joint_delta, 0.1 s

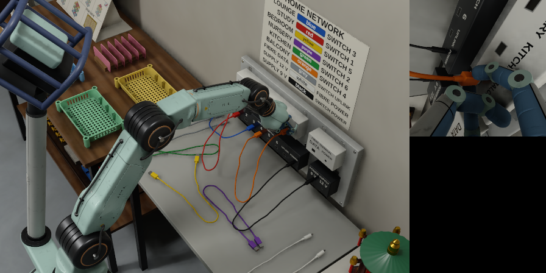R joints -2 20 74 -9 39 10, 684 4 231, 58 -7 -81, 81 -2 58, 21, tips 0 28 101, 12 -6 140, -13 -6 141. Torso joints 114. Base. Camera -269 -919 1465, 40 59 -70, 83 -56 1

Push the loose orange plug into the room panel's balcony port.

R500500504499495501485t500500500i478504490m522504490 B500500500
